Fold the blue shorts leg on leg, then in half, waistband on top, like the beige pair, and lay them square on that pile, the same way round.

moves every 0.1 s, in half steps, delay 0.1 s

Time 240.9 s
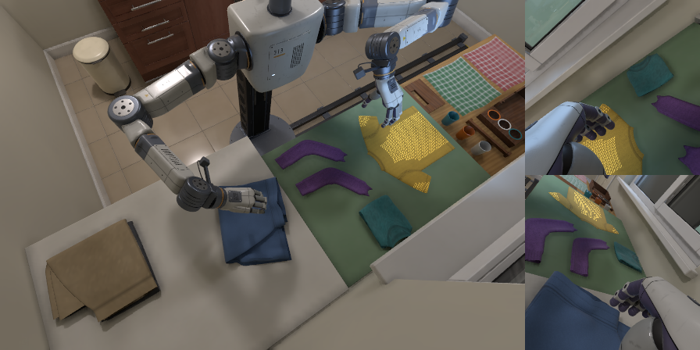C568 R494698301518598502598481508077t515502625i521593625m504594625r488595621l473595607e408657355 L604676375500600500439500580082t515502625i521404625m504404625r487404622l472403606e651634451

R451504482500514490500t500499500r500498500l500499500
R449508482500516490500t500506500i500496500m500498500
R447512483500516490500t500501500i500501500m500499500l500499500
R445516483499516488500t500506500i500498500m500498500
R447518481499514488500t500498500i500501500m500499500r500499500l500499501
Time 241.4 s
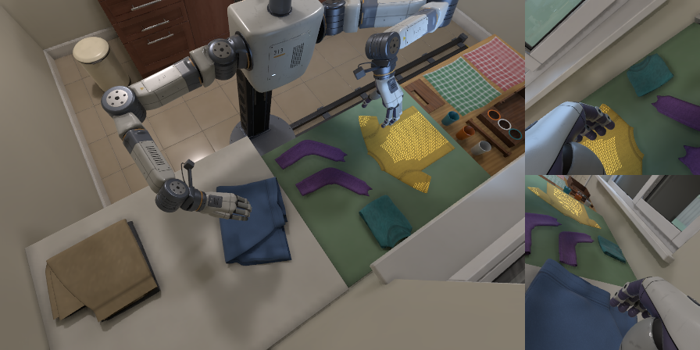C568 R481700297528596498596472494075t515503625i521593626m504593625r488593621l473594607e401655364 L604676375500600500439500580082t515502625i521404625m504404625r487404622l472403606e651634451

R449522482499514488500t500503500i500497500
R456526485499514488500t500499500i500501500r500498500
R463528488498514488500t500505500i500498500m500499500
R469530490498512488500t500500499i500498500m500497500r500498500l500498501
R474532491498512488500t500505500i500497500m500498500
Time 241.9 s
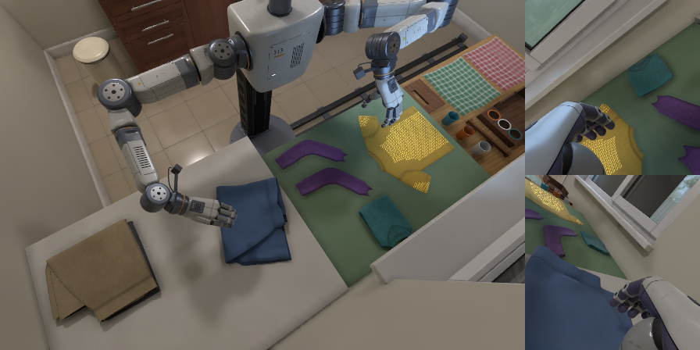C568 R472705293536593494592463485071t515505625i521591626m504591625r488591621l473593608e399654368 L604676375500600500439500580082t515502625i521404625m504404625r487404622l472403606e651634451

R478536492498512488500t500499500m500498500r500498500
R485538495498510488500
R489538496498508490500e498512502 Le500500498
R493532497499506494500e500516502
R499524496499504496500e500522502 Le502502500
